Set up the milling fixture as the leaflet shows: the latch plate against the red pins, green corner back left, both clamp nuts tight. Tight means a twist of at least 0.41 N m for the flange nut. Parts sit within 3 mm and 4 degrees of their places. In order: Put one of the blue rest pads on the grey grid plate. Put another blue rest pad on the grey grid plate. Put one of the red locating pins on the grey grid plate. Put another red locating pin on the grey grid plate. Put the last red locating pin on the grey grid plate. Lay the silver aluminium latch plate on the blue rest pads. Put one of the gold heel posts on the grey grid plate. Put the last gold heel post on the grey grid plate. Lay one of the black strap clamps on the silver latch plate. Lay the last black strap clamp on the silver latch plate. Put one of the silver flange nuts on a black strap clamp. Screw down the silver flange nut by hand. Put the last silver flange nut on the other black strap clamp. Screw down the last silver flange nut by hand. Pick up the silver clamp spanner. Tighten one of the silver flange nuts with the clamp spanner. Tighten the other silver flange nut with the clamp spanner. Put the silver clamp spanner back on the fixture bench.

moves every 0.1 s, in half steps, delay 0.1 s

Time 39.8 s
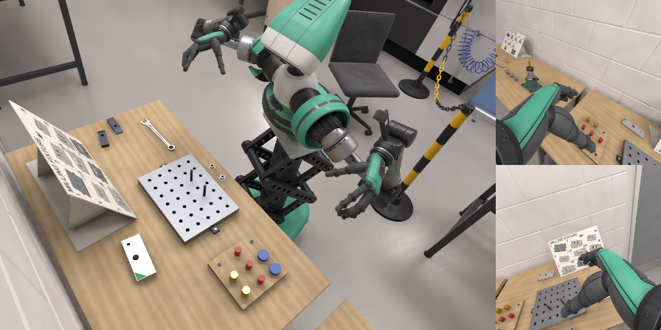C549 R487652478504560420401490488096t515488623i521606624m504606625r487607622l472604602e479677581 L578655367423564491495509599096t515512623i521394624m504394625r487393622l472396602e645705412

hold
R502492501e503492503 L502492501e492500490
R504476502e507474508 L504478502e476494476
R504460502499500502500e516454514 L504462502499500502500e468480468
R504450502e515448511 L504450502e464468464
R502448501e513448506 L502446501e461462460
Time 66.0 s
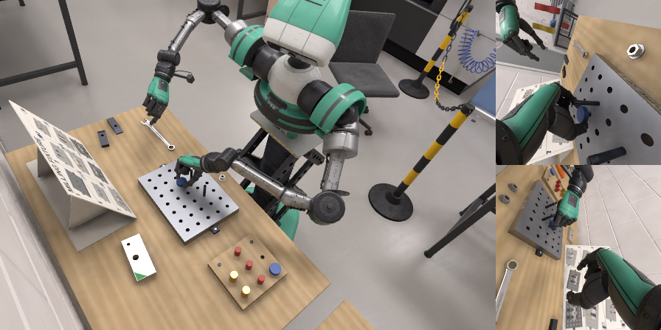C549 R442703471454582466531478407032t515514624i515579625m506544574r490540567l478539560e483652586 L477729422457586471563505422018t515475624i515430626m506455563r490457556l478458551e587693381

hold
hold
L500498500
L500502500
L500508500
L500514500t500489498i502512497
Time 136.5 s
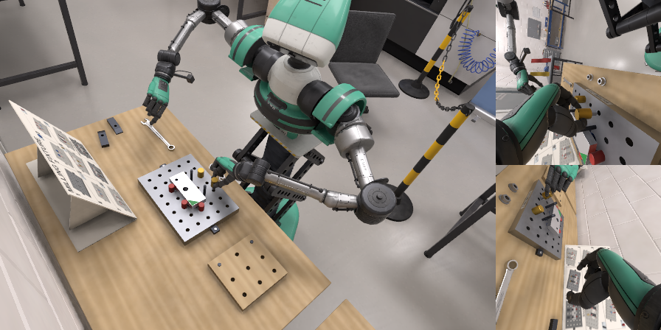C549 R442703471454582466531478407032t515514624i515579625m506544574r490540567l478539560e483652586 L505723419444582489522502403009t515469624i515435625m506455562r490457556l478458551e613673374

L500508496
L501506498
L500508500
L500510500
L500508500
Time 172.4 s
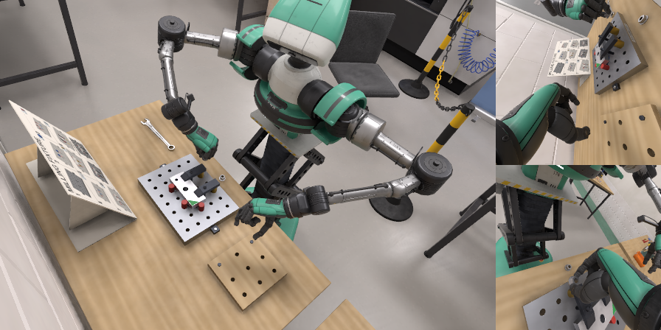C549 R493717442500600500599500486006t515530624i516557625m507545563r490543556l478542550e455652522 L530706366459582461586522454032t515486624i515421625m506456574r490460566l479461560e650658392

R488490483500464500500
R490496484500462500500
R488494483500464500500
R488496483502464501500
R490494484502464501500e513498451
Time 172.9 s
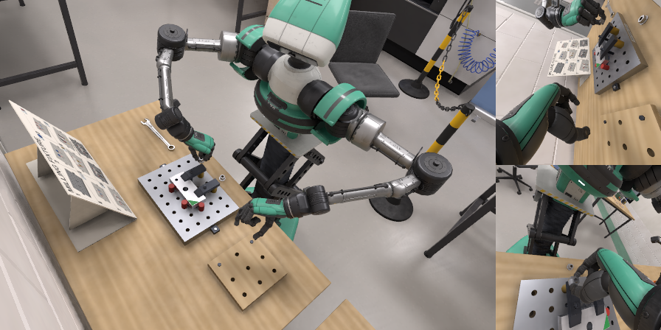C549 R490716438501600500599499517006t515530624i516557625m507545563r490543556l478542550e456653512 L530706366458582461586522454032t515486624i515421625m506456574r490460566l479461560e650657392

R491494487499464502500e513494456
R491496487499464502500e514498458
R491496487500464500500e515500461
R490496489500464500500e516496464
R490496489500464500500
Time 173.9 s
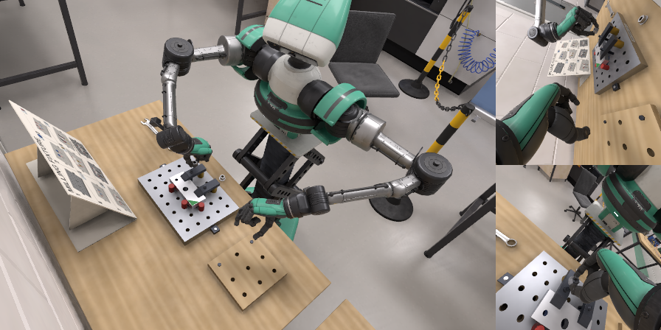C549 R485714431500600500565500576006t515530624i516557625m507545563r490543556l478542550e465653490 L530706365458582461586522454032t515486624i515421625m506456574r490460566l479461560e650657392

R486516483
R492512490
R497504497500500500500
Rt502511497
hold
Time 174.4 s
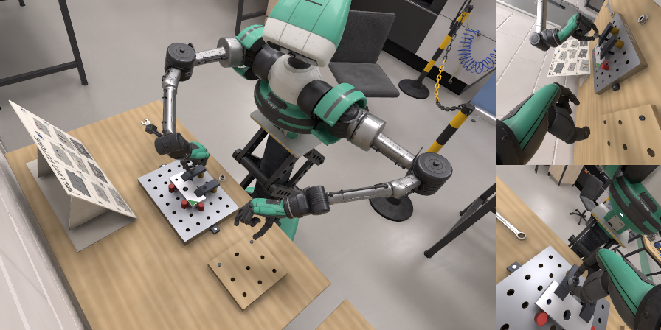C549 R483716429500600500563500578006t515530624i516557625m507545563r490543556l478542550e467655487 L530706365458582461586522454032t515486624i515421625m506456574r490460566l479461560e650657392

hold
hold
hold
R502502501498502499500
R503504503498506499500
R503504503498504499500
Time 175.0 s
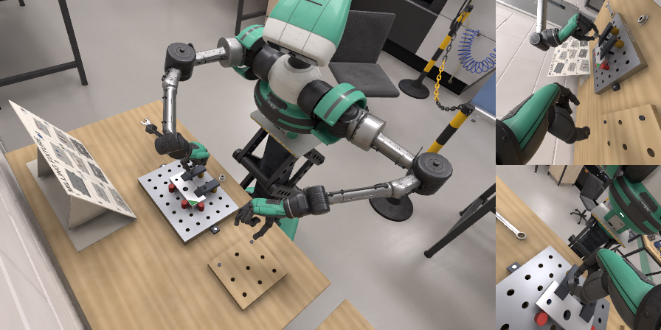C549 R483716429500600500564500577006t515530624i516557625m507545563r490543556l478542550e466655488 L530706365458582461586522454032t515486624i515421625m506456574r490460566l479461560e650657392

R502504501
R500506500
R500508500e501496498
R500508500
R500508500
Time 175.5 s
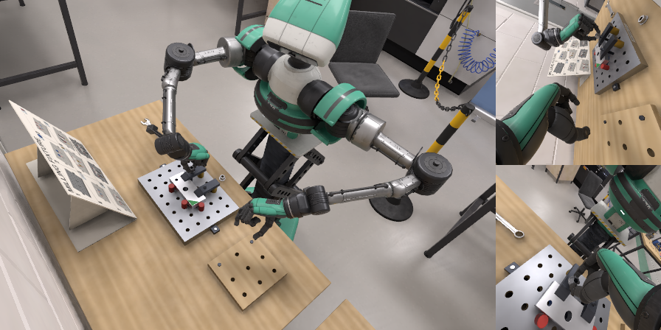C549 R483718429500600499565501576006t516530624i516557625m507545563r490543556l478542550e466655488 L530706365458582461586522454032t515486624i515421625m506456574r490460566l479461560e650657392

hold
hold
R500500500
hold
R500500500500504500500
R498500499500518500500
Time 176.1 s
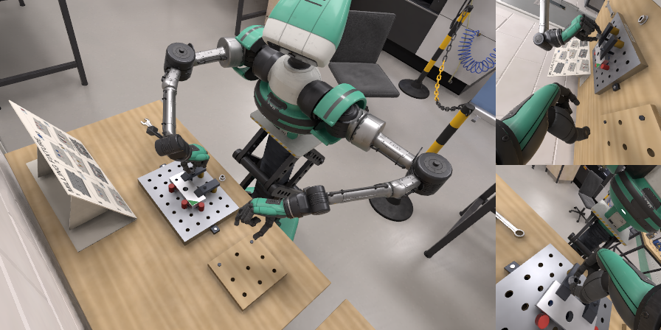C549 R483719429500600499565501576006t516530624i516558625m507545563r490543556l478542550e466656488 L530706366458582461586522454032t515486624i515421625m506456574r490460566l479461560e650657392

R499500497500536500500
R499500497500564500500e478502538
R499500497499588497500
R498500499499602497500e463496578
R498500499501604498500
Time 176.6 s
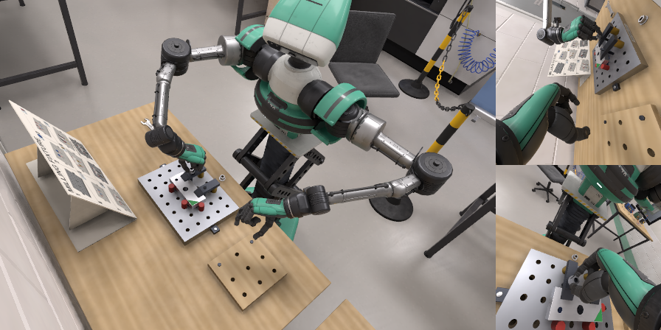C549 R483719429500600499597500523006t515531624i516558625m507545563r490543556l478542550e460656500 L530706366458582461586522454032t515486624i515421625m506456574r490460566l479461560e650657392

R498500499501604498500
R498500499498606499500e478482593
R498500499498606499500
R497500501498602499500e496456573
R499500502498596499500
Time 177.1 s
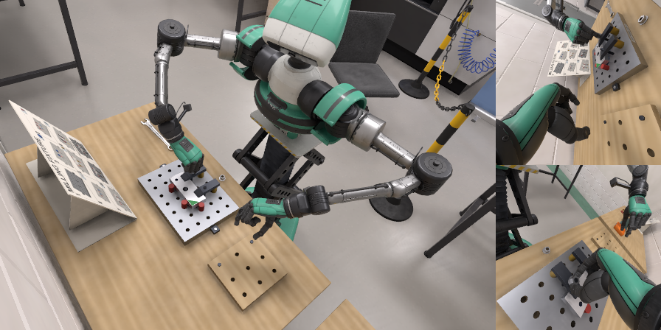C549 R483719428500600500575500434006t515531624i516558625m507545563r490543556l478542550e455650522 L530706366458582461586522454032t515486624i515421625m506456574r490460566l479461560e650657392

R500500500498588499500
R500502500499576497500e523414502
R499500502501562498500e529408489
R499502502500552500500e531422479
R501502503502548501500e520456485
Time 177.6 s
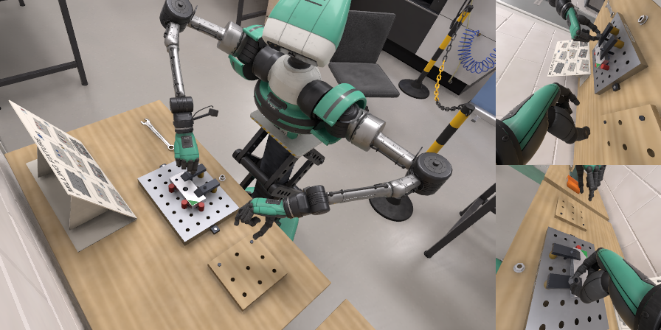C549 R483719428500600499519499402006t515531624i516558625m507545563r490543556l478542550e461630523 L530706365458582461586522454032t515486624i515421625m506456574r490460566l479461560e650657392

R503502503502552501500e497504501
R501502503502566501500e479548508
R499500502500582500500t505510498
R499500502498594499500
R499502502500600500500
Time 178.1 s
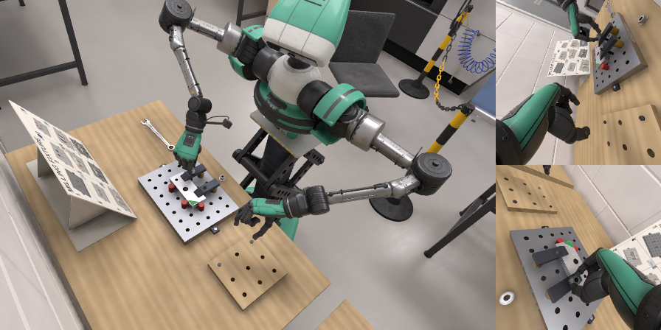C549 R482719428501600499455499411005t515531624i516559625m507545563r490543556l478542550e459635521 L530706366458582461586522454032t515486624i515421625m506456574r490460566l479461560e650657392

R502502501502604501500e514502414
R502502501502604501500
R502502501502604501500e529504406
R501500503503604499500
R502500501503604499500
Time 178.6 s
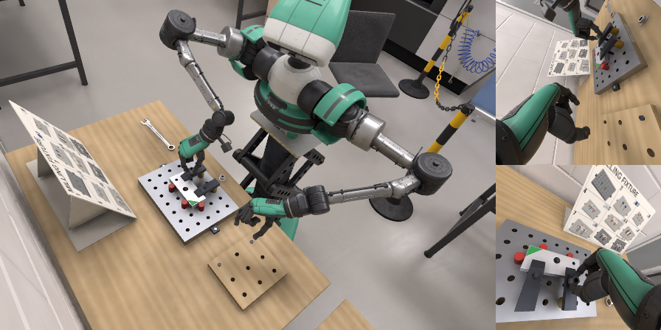C549 R482719429500600498401500485006t515531624i516558625m507545563r490543556l478542550e464637499 L530706366458582461586522454032t515486624i515421625m506456574r490460566l479461560e650657392

R502500501503602499500e529528432
R504500502503570499500
R504500500503530499500
R503500499
hold
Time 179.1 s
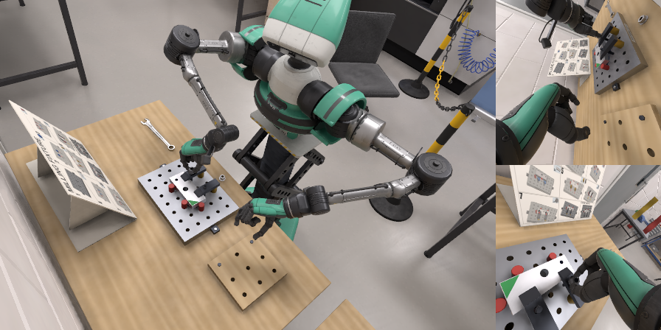C549 R482719429500600498406500535006t515531624i516558625m507545563r490543556l478542550e468641489 L530706366458582461586522454032t515486624i515421625m506456574r490460566l479461560e650657392

Rt503509497i501491497
R503500499501496498500t501504499i500496499
R503500499501492498500t500499500i500501500
R503498499500482500500t500498500
R501500498500468500500t500497500i500501499
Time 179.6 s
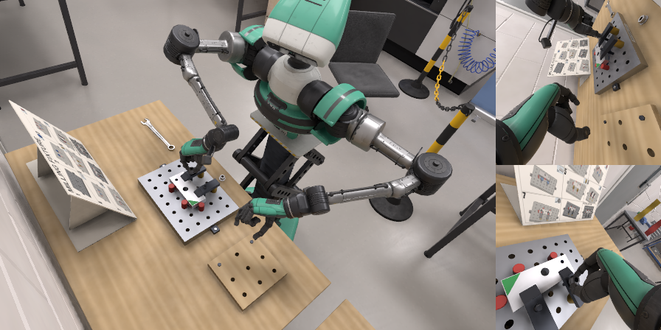C549 R483719429500600499404501528008t515530624i516561626m507545563r490543556l478542550e468641490 L530706365458582461586522454032t515486624i515421625m506456574r490460566l479461560e650657392

R500500500500440500500t500497500i500501499e487480534
R498500499499414502500t500495500i500504499m500500501
R500500500499402502500i500507500m500500502r500499502l500499501e472478573
R500500500500398500500t500498500m500499507r500498506l500498505
R500498500500396500500i499503500m499500507r500499505l500498504e472490592
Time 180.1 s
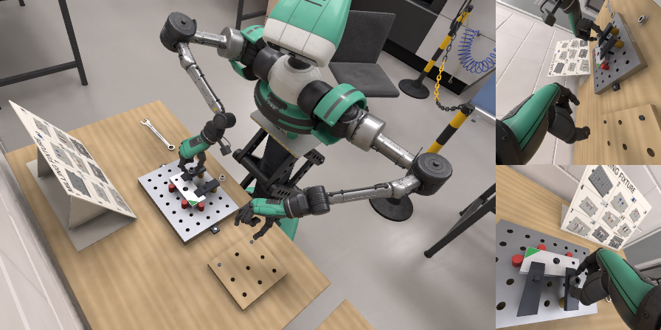C549 R483719428500600499407500463016t515525624i516567625m507545564r490542557l478541551e464637500 L530706366458582461586522454032t515486624i515421625m506456574r490460566l479461560e650657392

R499500502497396501500m499500506r500499503l501499506
R501500503498398499500m500500502r500498503e482502588
R501500503498398499500m500500502r500498504l501500504
R500498500498412499500m500500502r500499503l500500502e501488542
R498498499498432499500e510470518
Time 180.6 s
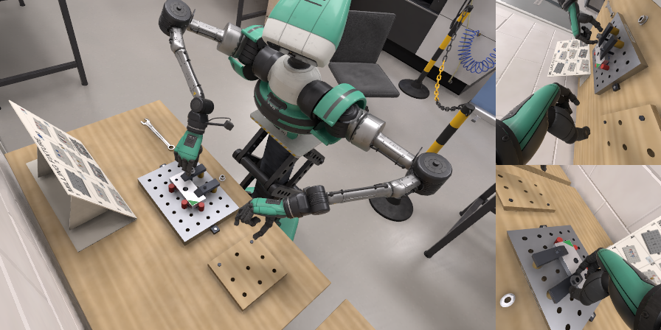C549 R483720428500600500475500403016t515525624i515569625m506544571r490539564l479539559e458636522 L530706366458582461586522454032t515486624i515421625m506456574r490460566l479461560e650657392

R498498499498442499500m500500502r500501501
R498500499498446499500m500500502r500501501e495512511
R499496497498444499500r500501501e480554520
R499500502500442500500e475582517
R498500504500440500500
